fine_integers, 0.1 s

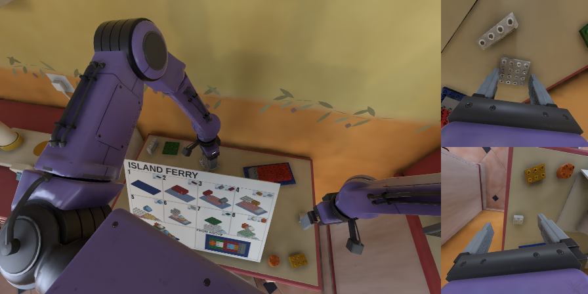R 396 -160 113, 0 0 -100, -56 83 0, 94. L 474 270 36, 0 0 -100, 56 83 0, 62. Base. Camera 114 33 739, 51 26 -82, 46 -89 0
39620,-16024,11256,-9254,30004,59,9400,47361,27029,3614,-9269,-30000,23,6159,0,0,0

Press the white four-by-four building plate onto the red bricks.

39607,-16033,11253,-9254,30004,61,9400,47352,26850,3000,-9273,-30000,19,6159,2,-2,-1
